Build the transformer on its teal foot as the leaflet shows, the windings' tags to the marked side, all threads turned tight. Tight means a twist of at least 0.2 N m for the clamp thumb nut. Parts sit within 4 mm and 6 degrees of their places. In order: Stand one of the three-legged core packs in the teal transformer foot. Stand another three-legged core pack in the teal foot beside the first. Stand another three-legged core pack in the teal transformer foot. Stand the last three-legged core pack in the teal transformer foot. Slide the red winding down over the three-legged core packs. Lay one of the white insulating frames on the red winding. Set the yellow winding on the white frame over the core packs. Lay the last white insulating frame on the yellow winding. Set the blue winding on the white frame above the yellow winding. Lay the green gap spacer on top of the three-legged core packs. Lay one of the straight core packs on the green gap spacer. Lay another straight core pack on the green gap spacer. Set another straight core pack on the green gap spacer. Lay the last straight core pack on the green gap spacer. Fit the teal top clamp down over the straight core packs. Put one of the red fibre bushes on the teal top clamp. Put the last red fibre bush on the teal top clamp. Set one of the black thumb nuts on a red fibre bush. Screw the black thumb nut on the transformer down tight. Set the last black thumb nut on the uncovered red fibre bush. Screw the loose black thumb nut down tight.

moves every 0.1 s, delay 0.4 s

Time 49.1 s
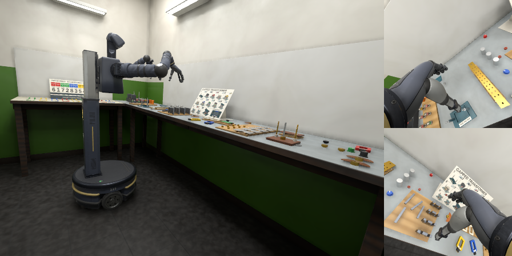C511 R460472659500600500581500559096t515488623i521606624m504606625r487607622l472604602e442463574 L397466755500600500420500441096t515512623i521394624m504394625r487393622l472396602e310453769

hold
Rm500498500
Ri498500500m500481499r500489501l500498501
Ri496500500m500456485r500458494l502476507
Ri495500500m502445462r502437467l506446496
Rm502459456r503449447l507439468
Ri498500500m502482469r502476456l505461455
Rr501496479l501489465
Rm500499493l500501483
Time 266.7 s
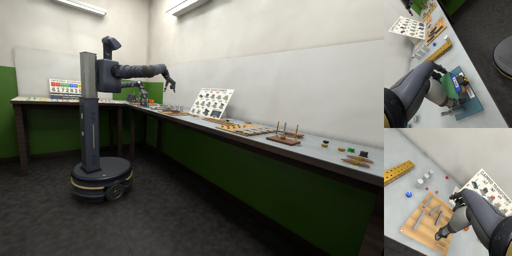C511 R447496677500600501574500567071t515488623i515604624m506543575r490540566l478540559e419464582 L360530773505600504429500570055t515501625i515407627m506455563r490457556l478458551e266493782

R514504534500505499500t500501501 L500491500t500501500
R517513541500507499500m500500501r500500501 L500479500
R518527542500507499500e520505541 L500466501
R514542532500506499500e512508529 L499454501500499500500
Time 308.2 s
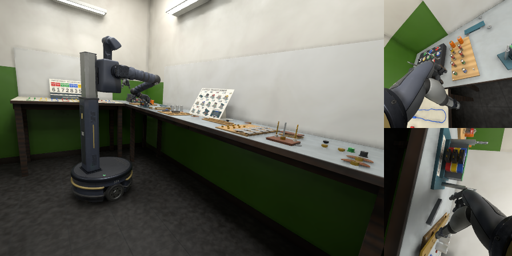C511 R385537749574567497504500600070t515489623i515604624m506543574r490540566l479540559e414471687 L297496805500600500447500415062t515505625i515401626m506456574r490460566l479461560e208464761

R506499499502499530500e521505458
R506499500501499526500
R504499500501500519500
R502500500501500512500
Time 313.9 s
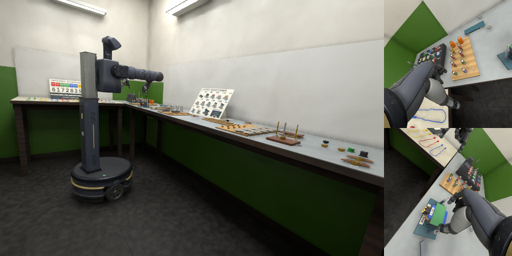C511 R363511770499600501436498577040t515509625i515584626m506543574r490540566l479539559e418465683 L297496805500600500447500415062t515505625i515401626m506456574r490460566l479461560e208464761

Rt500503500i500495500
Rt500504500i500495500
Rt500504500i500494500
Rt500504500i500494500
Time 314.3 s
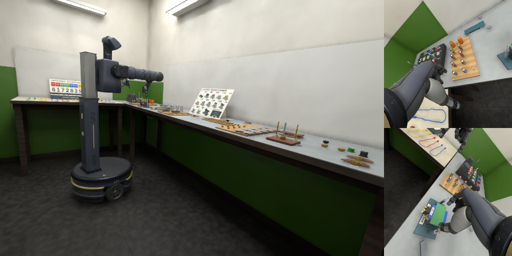C511 R363511771499600501436498577034t515512625i515579626m506543574r490540566l479539559e418465683 L297496805500600500447500415062t515505625i515401626m506456574r490460566l479461560e208464761

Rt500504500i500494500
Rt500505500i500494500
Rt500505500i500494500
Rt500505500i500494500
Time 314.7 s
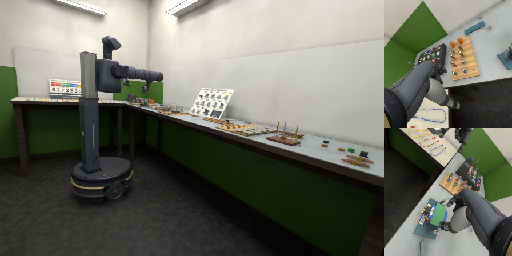C511 R363511771499600501436498577025t515517625i515572626m506543574r490540566l479539559e418465683 L297496805500600500447500415062t515505625i515401626m506456574r490460566l479461560e208464761

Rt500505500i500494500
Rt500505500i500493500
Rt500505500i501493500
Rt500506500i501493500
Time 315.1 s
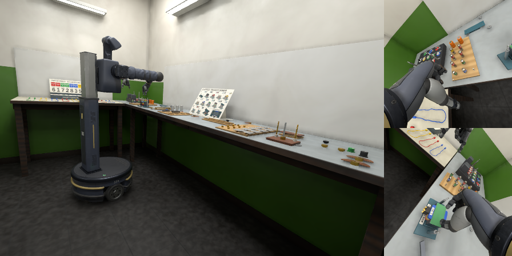C511 R363511771499600501436498577018t515522625i515566626m506543574r490540566l479539559e418465683 L297496805500600500447500415062t515505625i515401626m506456574r490460566l479461560e208464761

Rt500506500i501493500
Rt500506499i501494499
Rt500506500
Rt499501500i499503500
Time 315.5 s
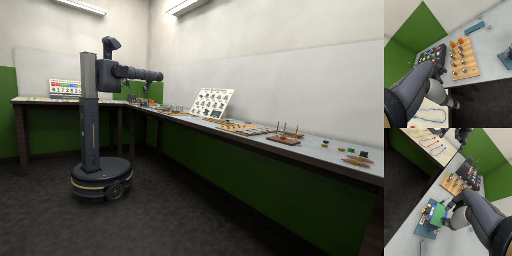C511 R363511771499600501436498577008t515528625i516558626m506543574r490540566l479539559e418465683 L297496805500600500447500415062t515505625i515401626m506456574r490460566l479461560e208464761

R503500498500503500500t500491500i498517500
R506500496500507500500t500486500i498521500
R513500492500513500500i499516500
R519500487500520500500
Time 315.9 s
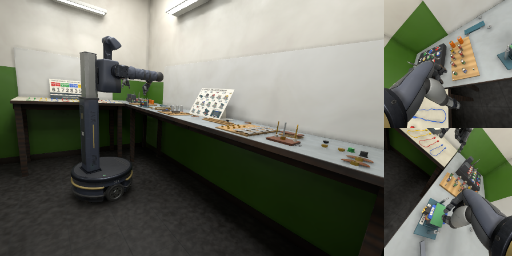C511 R363511771499600501436498577000t515535625i517552625m506543574r490540566l479539559e418465683 L297496805500600500447500415062t515505625i515401626m506456574r490460566l479461560e208464761

R526499483500527500500
R530499481500532500500
R532502480500534500500
R531506481500534500500e510493480
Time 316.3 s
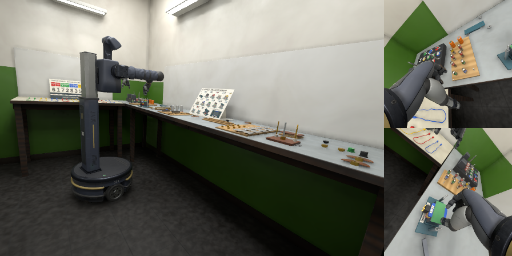C511 R367511768499600501448499585020t515522625i515571626m506543574r490540566l479539559e422463677 L297496805500600500447500415062t515505625i515401626m506456574r490460566l479461560e208464761

R527519484499530500500e507499486
R521533487499524500500
R513545491499515500500
R506548496500507500500
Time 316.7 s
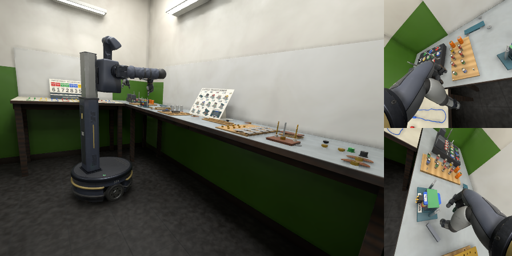C511 R380512760500600502492498600022t515521625i515572626m506543574r490540566l479539559e428459667 L297496805500600500447500415062t515505625i515401626m506456574r490460566l479461560e208464761

R502539499
R500525500
R500512500
hold
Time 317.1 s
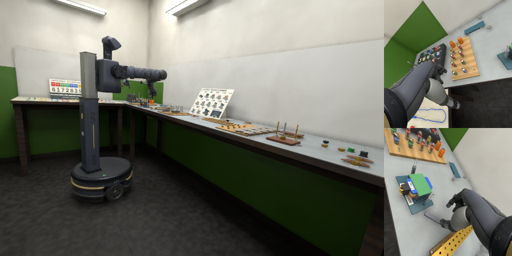C511 R388529755500600501523499597022t515521625i515572626m506543574r490540566l479539559e429467665 L297496805500600500447500415062t515505625i515401626m506456574r490460566l479461560e208464761

hold
hold
hold
hold
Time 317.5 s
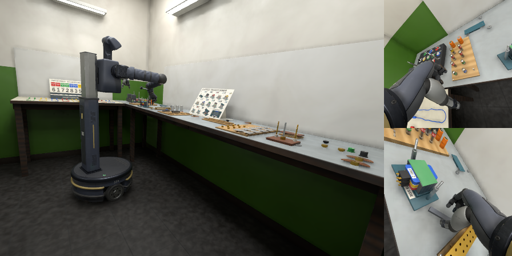C511 R388536755500600501523499597022t515521625i515572626m506543574r490540566l479539559e428471665 L297496805500600500447500415062t515505625i515401626m506456574r490460566l479461560e208464761

hold
R500505500
R500511500e499502502
R500515500
R501514501500500499500
R500514500
R500511500
R500506499
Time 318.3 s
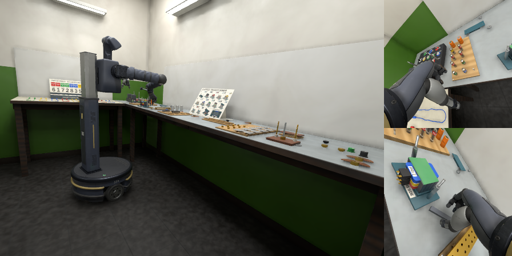C511 R388539755500600501523499597022t515521625i515572626m506543574r490540566l479539559e428472666 L297496805500600500447500415062t515505625i515401626m506456574r490460566l479461560e208465761

hold
hold
Rt500505500i500495500
Rt500506500i500494500
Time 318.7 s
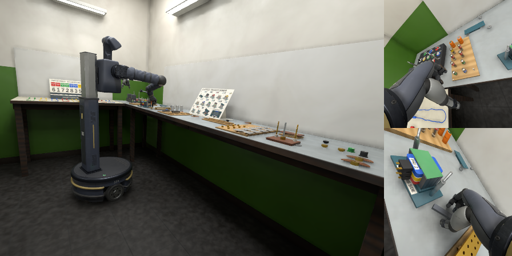C511 R388544755501600501523499597022t515521625i515572626m506543574r490540566l479539559e427475666 L297496805500600500447500415062t515505625i515401626m506456574r490460566l479461560e208465761

Ri500494500
Rt500505500i500494500
Rt500505500i500494500
Rt500505500i500493500
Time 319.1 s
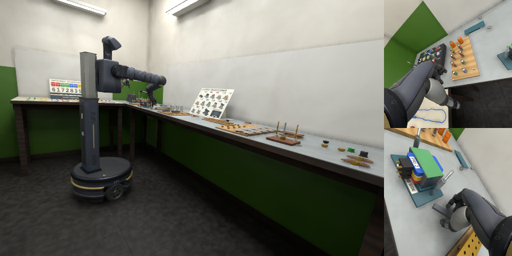C511 R388544755501600501523499597016t515525625i515568626m506543574r490540566l479539559e428475666 L297496805500600500447500415062t515505625i515401626m506456574r490460566l479461560e208465761

Rt500506500i501493500
Rt500506500i501493500
Rt500506499i500499499
R500501500t500504499i500495499
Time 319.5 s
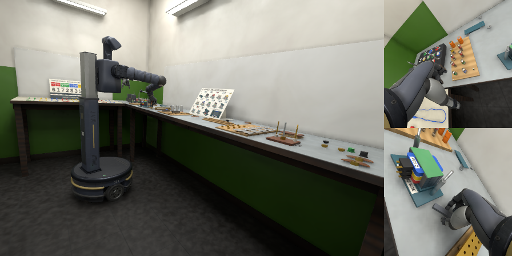C511 R388544755501600501523499597008t515530625i515561626m506543574r490540566l479539559e428475666 L297496805500600500447500415062t515505625i515401626m506456574r490460566l479461560e208465761

Rt501510497i502489496m500500498r500500499l500500499
Rt501515495i503482494m500500497r500500497l500500497
Rt502518494i504481492m500500497l501500497
Ri503481493m500500497r500500497
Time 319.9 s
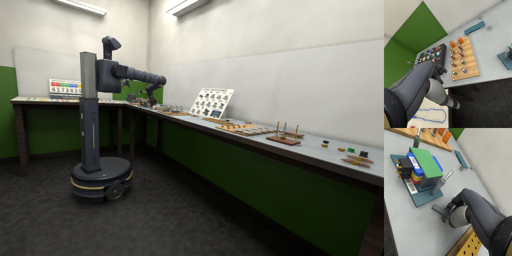C511 R388544755501600501523499597003t515533625i516558626m506543574r490540566l479539559e428475666 L297496805500600500447500415062t515505625i515401626m506456574r490460566l479461560e208465761

Rm500500497r500500497l501501498
Rt502518494m500500497l501500498
Rm500500497r500500497l500500498
R501500500m500500497l500500498
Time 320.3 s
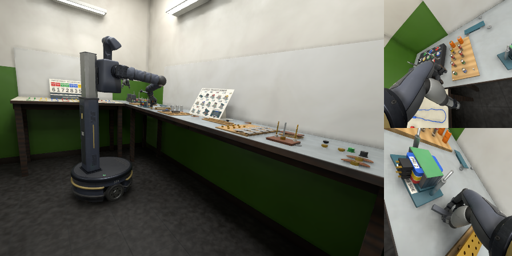C511 R388544755501600501523499597002t515533625i518556626m506543570r490540562l479539556e428475666 L297496805500600500447500415062t515505625i515401626m506456574r490460566l479461560e208465761

R501497500t504518494m500500497r500501497l500500498
R501494500500502500500
R501494500500508500500m500500497r500501498l500501498
R502497499500513500500
R502499499500518500500
